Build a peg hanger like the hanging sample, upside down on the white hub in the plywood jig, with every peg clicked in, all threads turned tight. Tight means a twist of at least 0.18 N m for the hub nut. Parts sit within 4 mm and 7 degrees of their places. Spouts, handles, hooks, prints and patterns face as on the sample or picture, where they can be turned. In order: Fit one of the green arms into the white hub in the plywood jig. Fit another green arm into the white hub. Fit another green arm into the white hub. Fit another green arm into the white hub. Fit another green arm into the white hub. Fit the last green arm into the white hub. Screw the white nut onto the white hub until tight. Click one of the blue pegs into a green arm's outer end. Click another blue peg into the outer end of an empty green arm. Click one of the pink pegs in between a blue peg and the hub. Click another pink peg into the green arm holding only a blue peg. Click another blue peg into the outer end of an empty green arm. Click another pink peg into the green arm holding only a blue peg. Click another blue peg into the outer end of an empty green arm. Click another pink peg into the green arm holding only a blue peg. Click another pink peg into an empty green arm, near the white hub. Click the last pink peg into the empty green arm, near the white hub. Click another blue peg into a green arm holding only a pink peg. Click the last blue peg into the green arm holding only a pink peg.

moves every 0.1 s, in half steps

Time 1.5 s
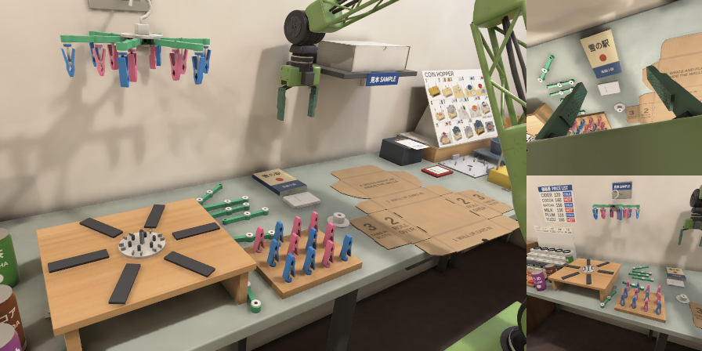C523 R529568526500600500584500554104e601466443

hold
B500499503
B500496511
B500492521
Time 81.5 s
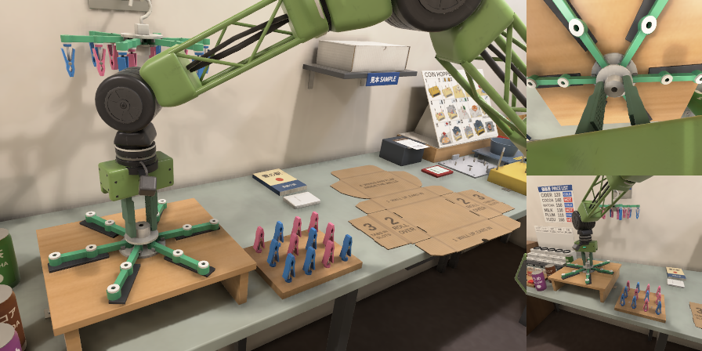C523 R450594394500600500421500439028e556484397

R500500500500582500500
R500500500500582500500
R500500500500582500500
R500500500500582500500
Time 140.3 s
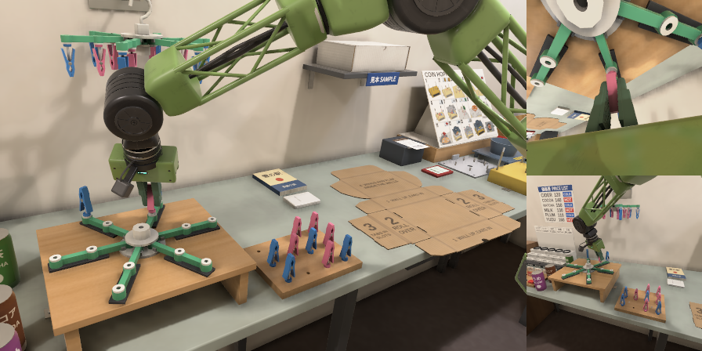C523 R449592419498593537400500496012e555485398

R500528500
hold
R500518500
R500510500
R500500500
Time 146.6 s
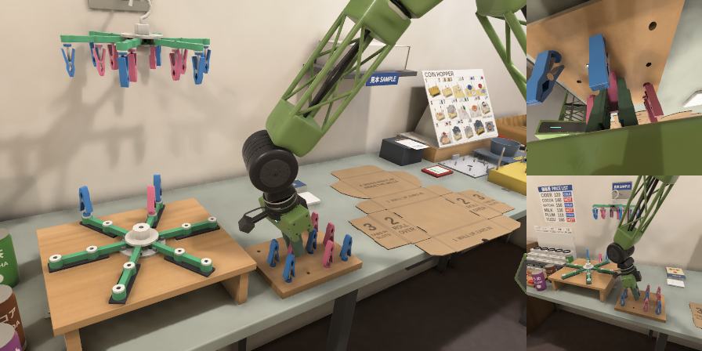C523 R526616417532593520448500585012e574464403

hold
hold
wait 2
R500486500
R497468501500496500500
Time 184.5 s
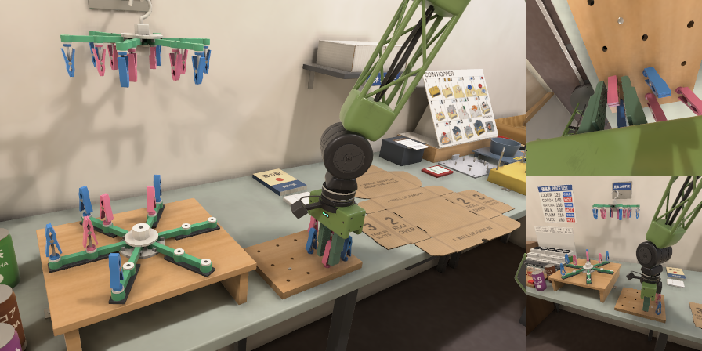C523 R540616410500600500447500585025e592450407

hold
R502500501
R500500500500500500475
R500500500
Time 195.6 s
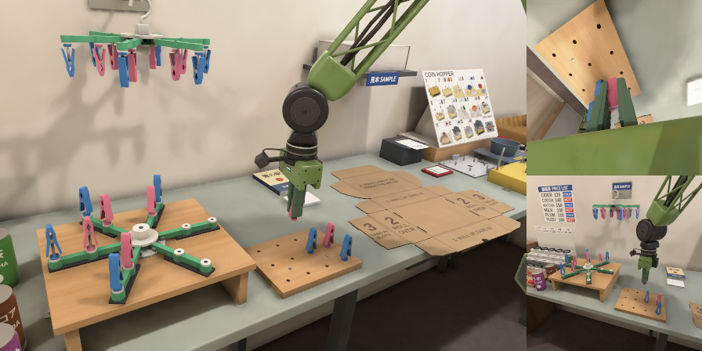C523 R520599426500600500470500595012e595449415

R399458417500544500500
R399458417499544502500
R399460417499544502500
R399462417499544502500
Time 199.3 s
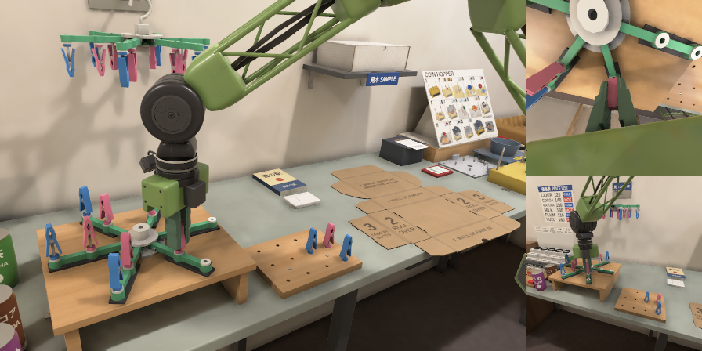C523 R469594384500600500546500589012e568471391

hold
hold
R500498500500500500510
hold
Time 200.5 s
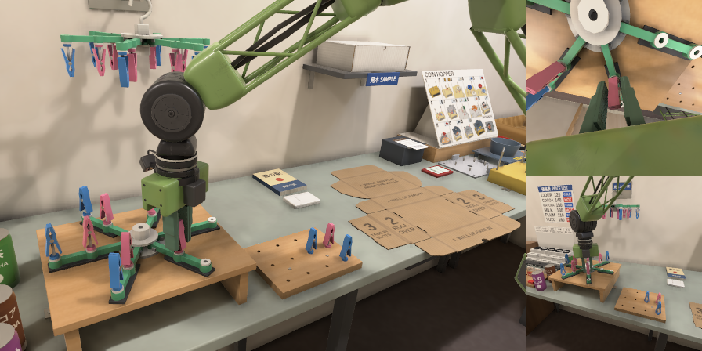C523 R469593384500600500546500589022e568471391

hold
hold
R500486500
R500470500
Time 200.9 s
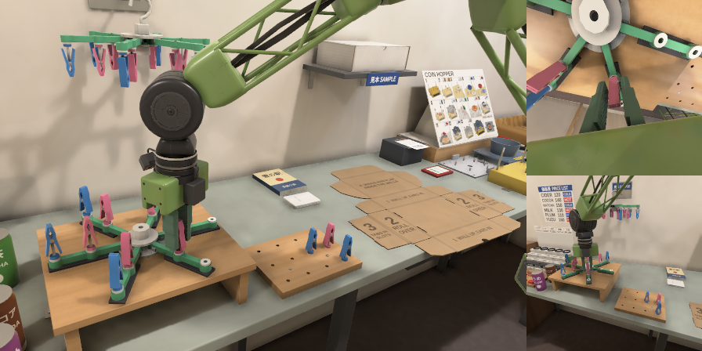C523 R468592384500600500546500589022e568470391

R503450499
R502440501
R510438506500496500500
R523448513500490500500
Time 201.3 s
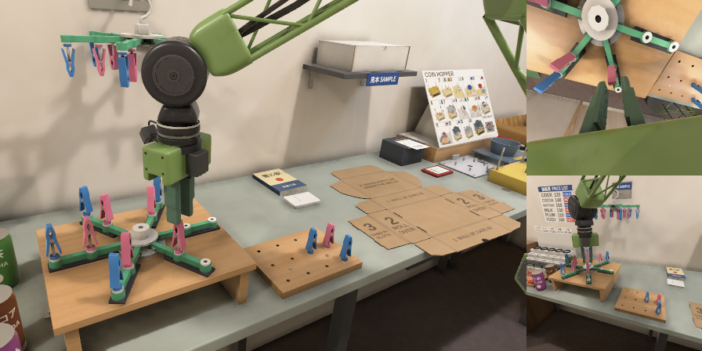C523 R470579385499600500544500590022e573466392

R552466527500480500500
R576490543500468500503
R596508557500460500503
R606520564501458498500
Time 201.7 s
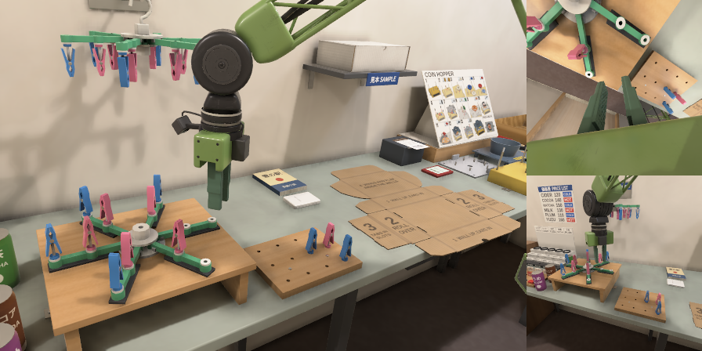C523 R487578395499600500521500598025e584455397

R613526568501458498500
R613530568501456498500
R611530568501456498500
R609530567501456498500
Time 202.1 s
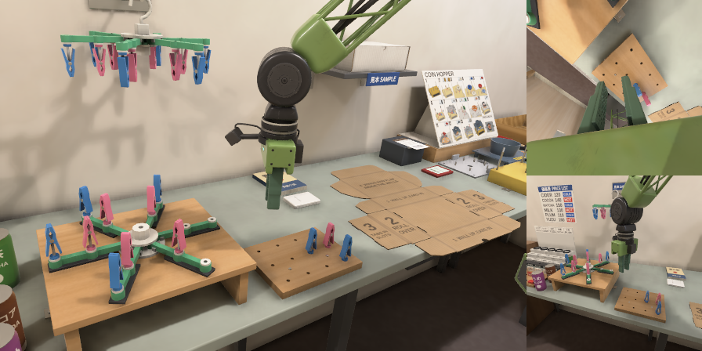C523 R511585409499600500489500599025e597446404

R611530568501456498500
R611532568501456498500
R606536564500458500500
R596542557500462500500
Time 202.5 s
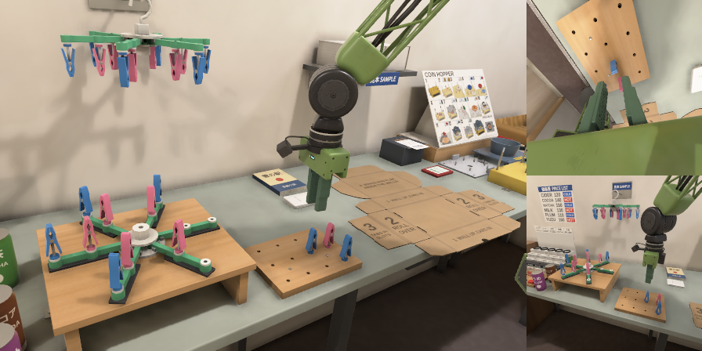C523 R535592423499600500458500591025e608440412

R573546544501472498500
R545548528501482498500
R520544514501490498500
R507530505
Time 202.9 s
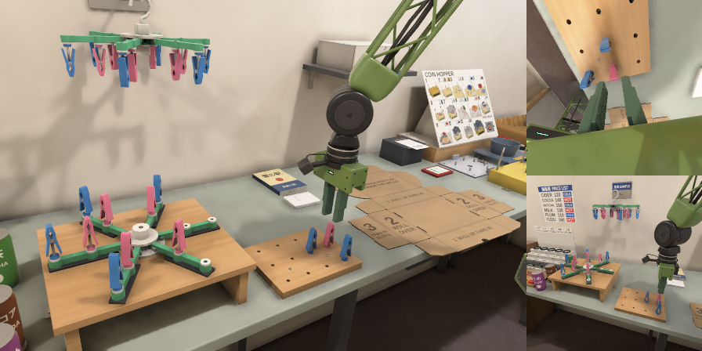C523 R544602428500600500447500585025e607441416

R501516498
hold
R500500500
hold
R500502500
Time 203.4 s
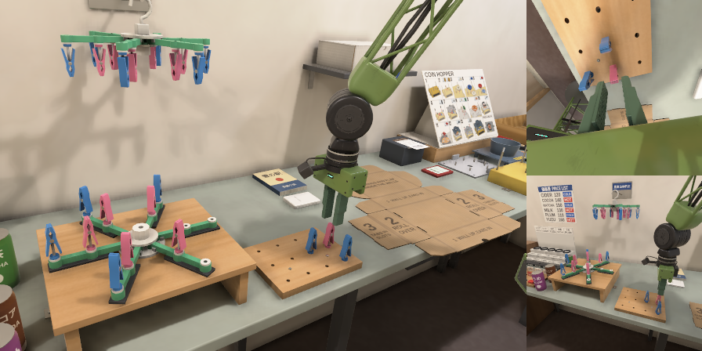C523 R544603428500600500447500585025e605442417

R500514500
R500526500
R500546500
R498556499
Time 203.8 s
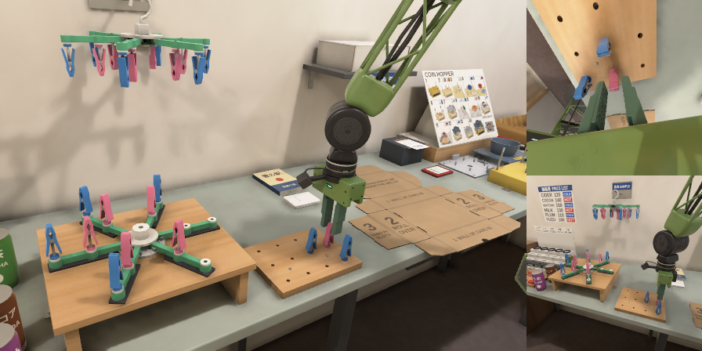C523 R544610428500600500447500585025e601445417

R498552499
R500534500
R502518501
hold
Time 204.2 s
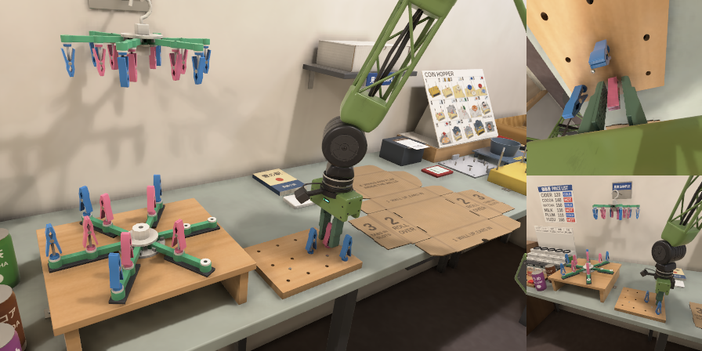C523 R544617428500600500447500585025e594450419

hold
R500498500500500500475
hold
hold
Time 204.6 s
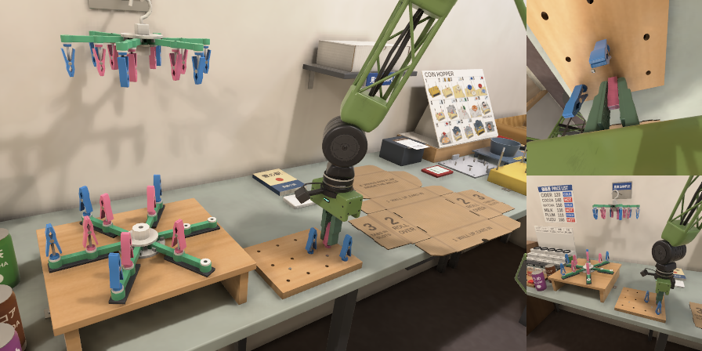C523 R544617428500600500447500585013e594450419

hold
hold
hold
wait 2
R500488500
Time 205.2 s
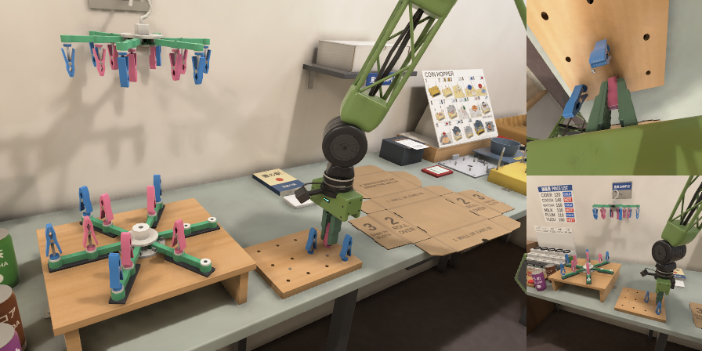C523 R544617428500600500447500585012e594450419

R497472501
R487448506
R471434508
R444430506
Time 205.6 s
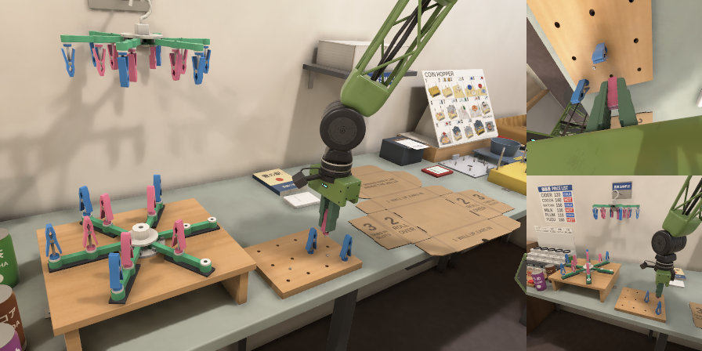C523 R541607429500600500447500585012e601445418

R415434497503502499500
R395446482
R388454468500500500500
R383460460
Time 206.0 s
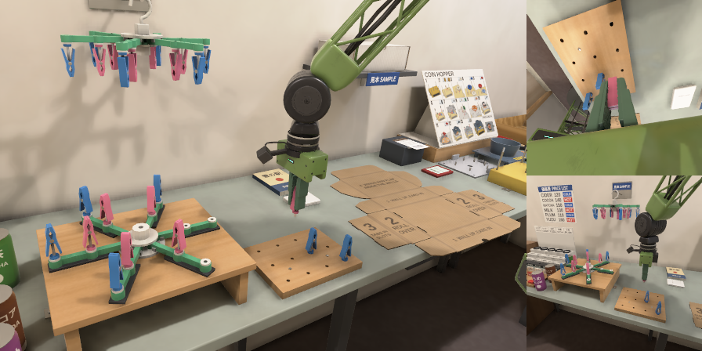C523 R520594426501600501448500585012e598447414

R383462454499498502500
R384464452
R385466452
R384470452
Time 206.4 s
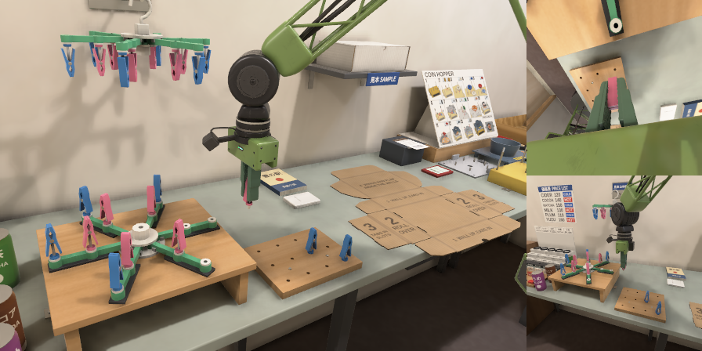C523 R495586416501600501447500585012e587454409

R385472452
R395480456
R411490463
R438510473
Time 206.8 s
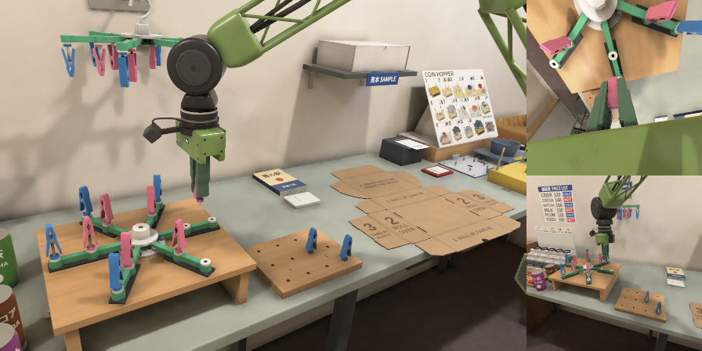C523 R472581407501600501447500585012e574464404

R462524483
R483530493
R496526500
hold
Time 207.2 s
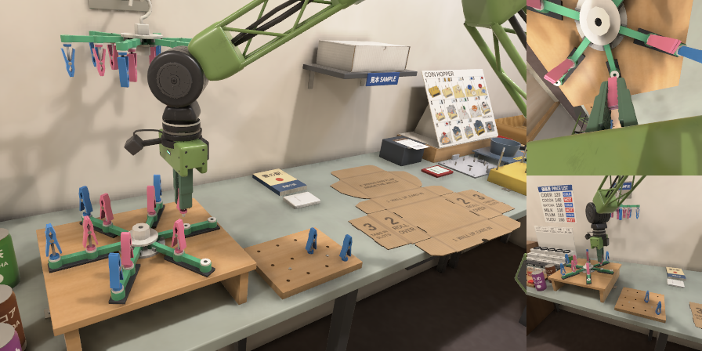C523 R467586405500600501447500585012e569469403

hold
R500500500
R500502500
hold
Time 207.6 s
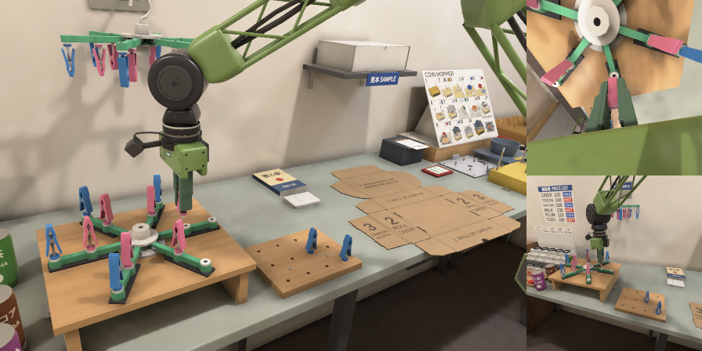C523 R467587405500600501447500585012e569469403

hold
R504508501
R505518504498498499500
R503522503
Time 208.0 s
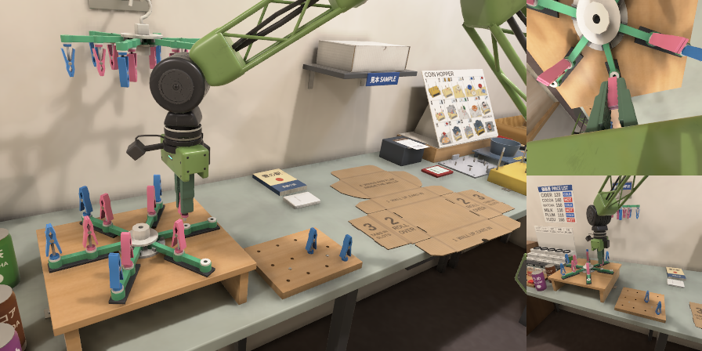C523 R468589405500600500447500585012e568470403

R502520501
R501520498
R500522500
R500526500
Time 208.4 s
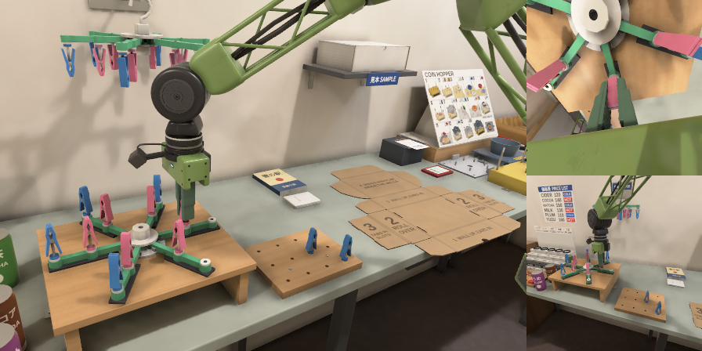C523 R468593405501600500446501584012e567471403

R500526500
R500526500
R500518500500500500500
R500510500
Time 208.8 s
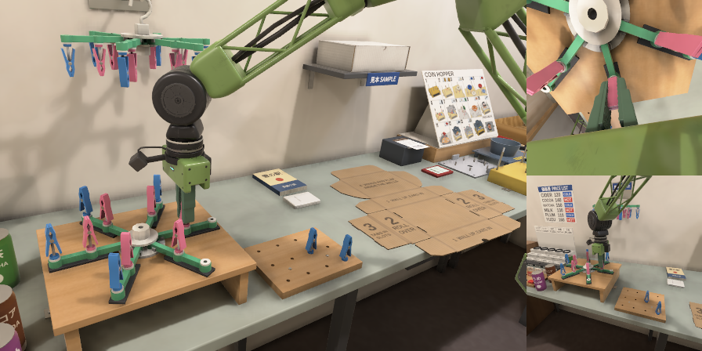C523 R468594405500600500446500584012e567471403

R500500500
R500498500
hold
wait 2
R500498500500500500510
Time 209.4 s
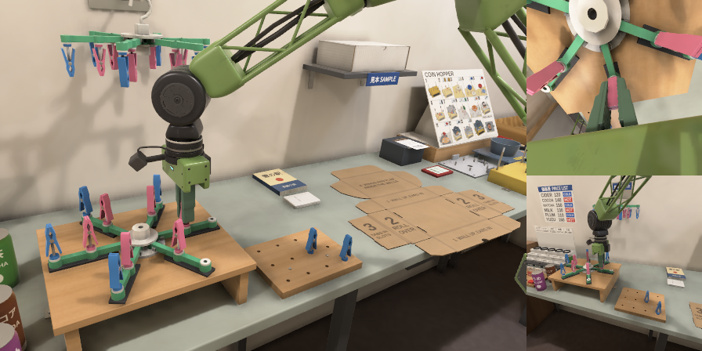C523 R468594405500600500446500584012e567471403

hold
hold
hold
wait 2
R500488500
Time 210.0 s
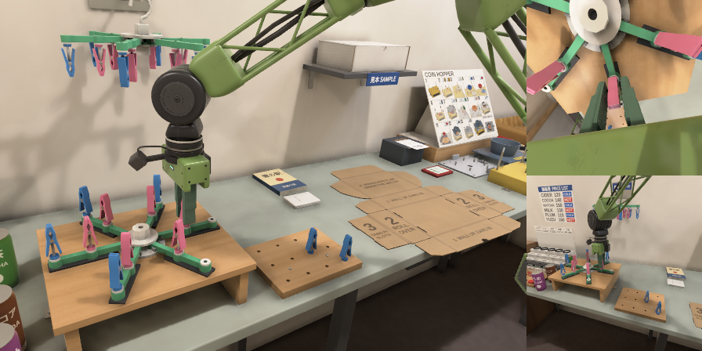C523 R468593405500600500446500584022e567471403

R500474500
R500452500
R499440502
R507440503
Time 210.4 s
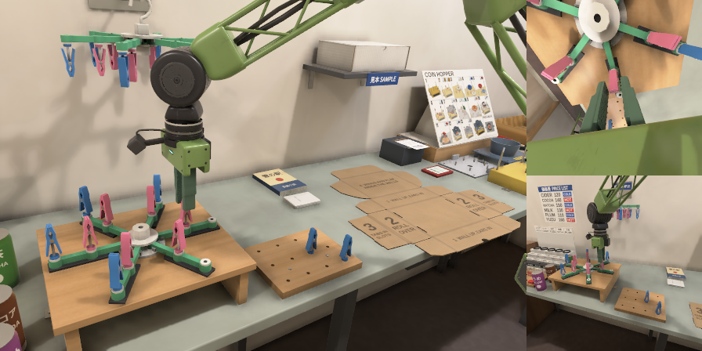C523 R468584405500600500446500584022e570468403

R520452508
R546472514500502500500
R572492520500502500503
R596514525
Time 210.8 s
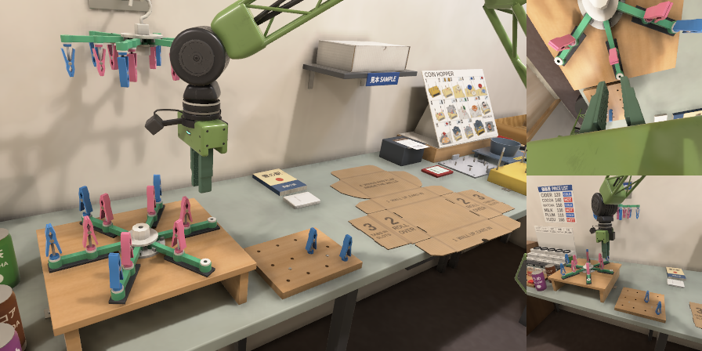C523 R477578408500600500447500585023e579460405

R612526527
R619532530
R621534531
R619536530
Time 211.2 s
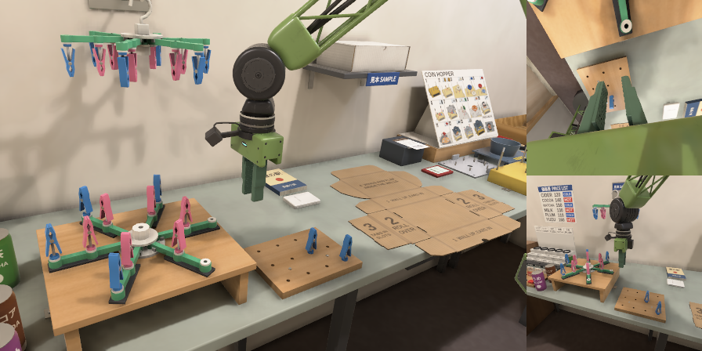C523 R502584414500600500447500585025e593449408

R619538530
R613542530
R602544525
R574550519
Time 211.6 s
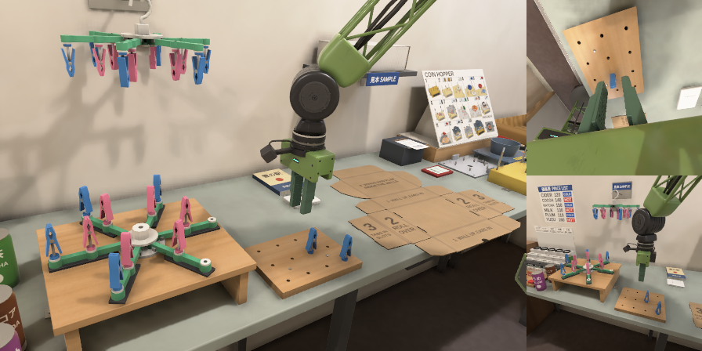C523 R526593420500600500447500585025e603443411

R547550512
R522542504
R508528501
R500516500
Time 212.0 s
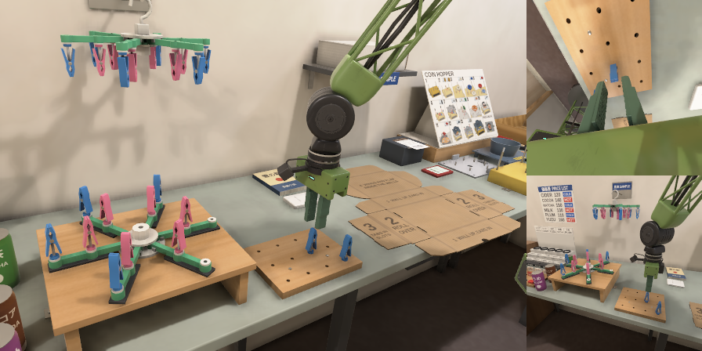C523 R533602422500600500447500585025e600445413

hold
hold
hold
R500512500
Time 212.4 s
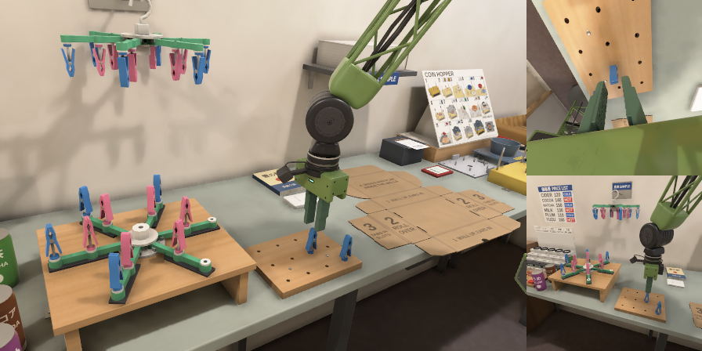C523 R533603422500600500447500585025e599446413

R500526500
R499546502
R500558500
R500554500
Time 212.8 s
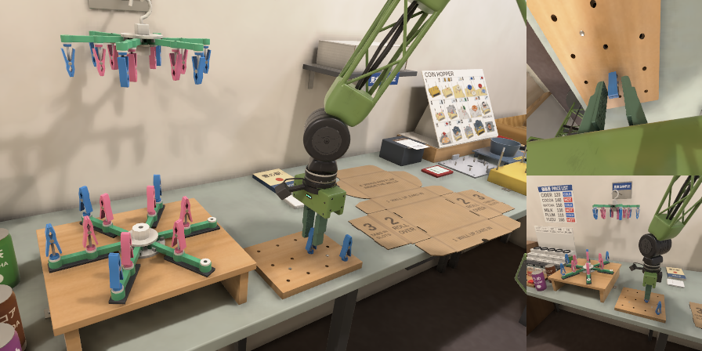C523 R533614422501600500447500585025e593450414

R500536500
R500516500
hold
hold
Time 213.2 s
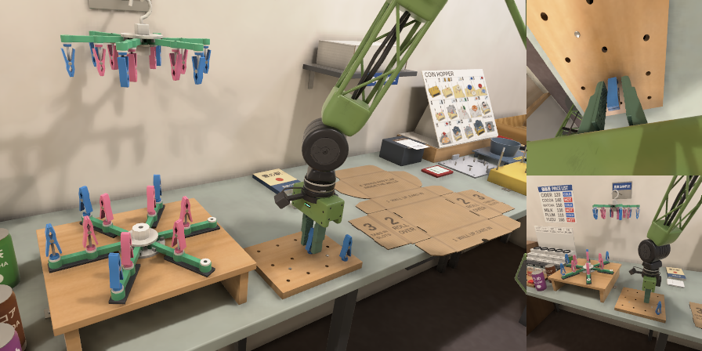C523 R533617422500600500447500585025e589453414

R500498500500500500475
hold
hold
hold
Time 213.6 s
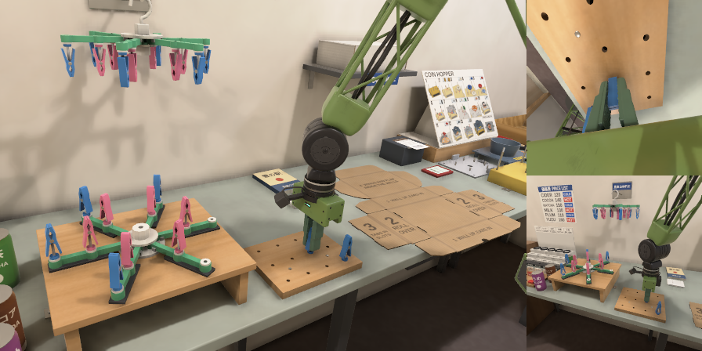C523 R533617422500600500447500585012e589453414

hold
hold
hold
hold
R500488500
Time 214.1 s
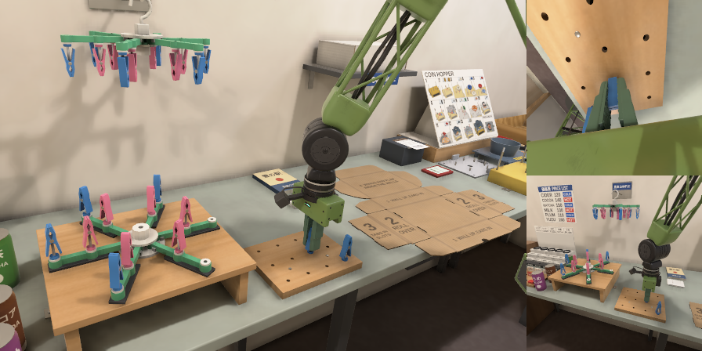C523 R533616422500600500447500585012e589453414

R498472499500502500500
R489452489500508500500
R475442477500514500500
R450440457500528500500
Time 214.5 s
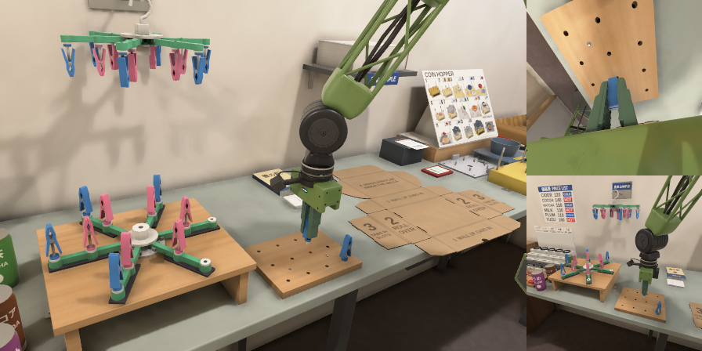C523 R529606418500600500454500589012e595449412

R427440441500540500500
R412446429500548500500
R408448423500552500500
R407450420500554500500
